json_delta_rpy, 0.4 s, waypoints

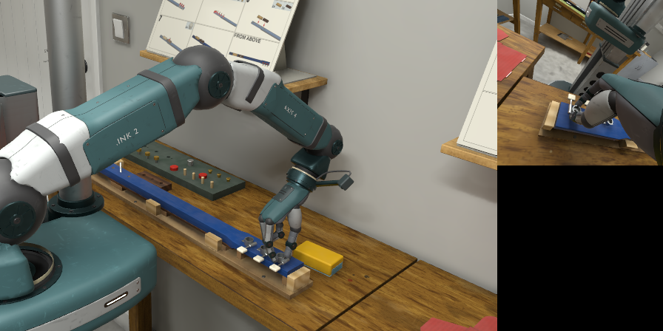R 114 508 937, 18 -5 -98, -30 -95 -1, 4, tips 15 34 124, 16 62 125, 6 45 63. Base. Camera 744 -266 1547, -63 67 -39, 71 70 5

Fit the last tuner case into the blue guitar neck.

{"arm": {"position": {"x": -0.2, "y": 0.3, "z": -1.5}, "rotation": {"roll": 0.0, "pitch": 0.1, "yaw": 0.0}, "grip": 0.00, "thumb": {"thumb_x": 2.3, "thumb_y": 15.0, "thumb_z": -5.0}, "index": {"index_x": 1.7, "index_y": -14.8, "index_z": -5.1}, "middle": {"middle_x": 0.0, "middle_y": 0.0, "middle_z": -0.1}}, "base": {"forward": 0.1, "left": 0.0, "turn_left": 0.0}}
